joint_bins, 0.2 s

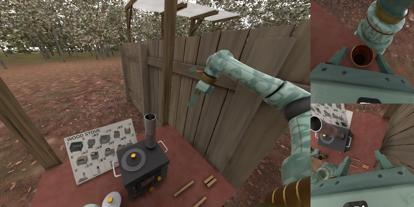R joints 104 79 -78 98 135 -112 29, 453 -447 501, 30 16 -94, 48 -88 0, 74. L joints 46 24 -91 85 117 -79 -77, 220 32 69, -61 -35 -71, -50 87 0, 86. Torso joints 408. Base. Head -29 29. Camera 124 -44 752, 77 -42 -48, -48 -88 0

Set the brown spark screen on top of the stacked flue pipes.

128 128 128 128 128 128 128 171 125 125 129 120 127 129 122 199 128 128 128 128 128 128
